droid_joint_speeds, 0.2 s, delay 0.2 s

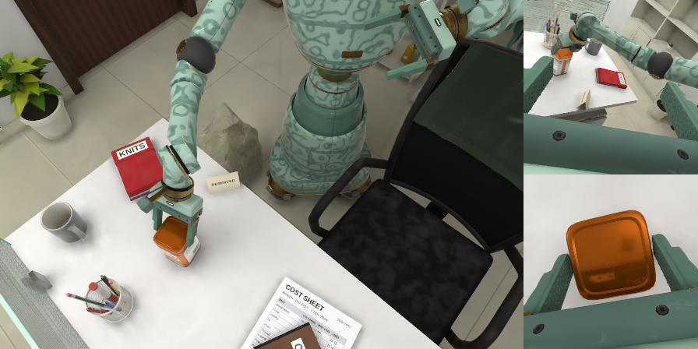R joints 54 37 -30 56 56 -82 55, 642 -483 122, 41 -22 -89, -49 -87 -1, 81. L joints 113 46 -106 129 4 -3 -75, 407 -28 441, 21 -96 -18, -95 -24 18, 110. Torso joints 349. Camera 986 -267 977, -50 0 -87, 3 100 -2

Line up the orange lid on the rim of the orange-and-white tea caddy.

[0.03, -0.02, -0.02, -0.03, -0.02, -0.03, 0.01, 0.36, 0.00, 0.00, 0.00, 0.00, 0.00, 0.00, 0.00, 0.00, 0.000]
